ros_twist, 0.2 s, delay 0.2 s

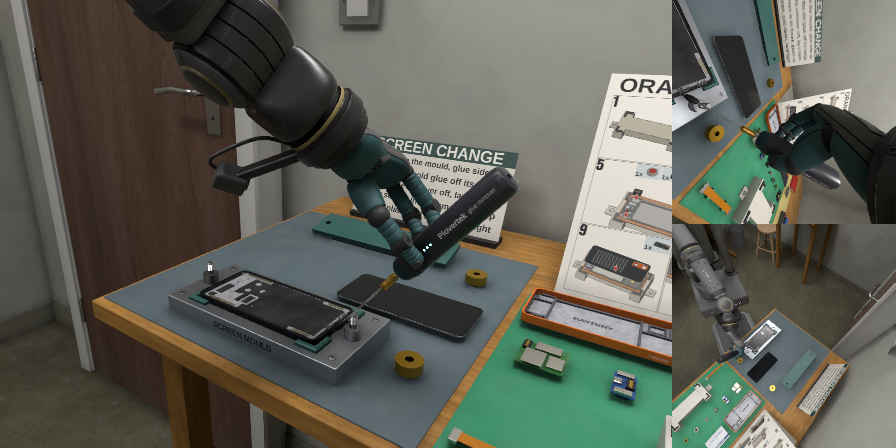R 525 2 127, 23 -56 -80, 92 38 0, 21, tips 11 22 104, 20 54 105, 5 56 106. Base. Camera 255 -271 286, 52 78 -34, 83 -55 2

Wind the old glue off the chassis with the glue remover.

twist: {linear: {x: 0.005, y: 0.003, z: 0.002}, angular: {x: 0.00, y: 0.00, z: 0.00}}
gripper: {position: 0.006}
thumb: {thumb_x: 0.000, thumb_y: 0.000, thumb_z: 0.000}
index: {index_x: 0.000, index_y: 0.000, index_z: 0.000}
middle: {middle_x: 0.000, middle_y: 0.000, middle_z: 0.000}
cmd_vel: {linear: {x: 0.000, y: 0.000}, angular: {z: 0.00}}
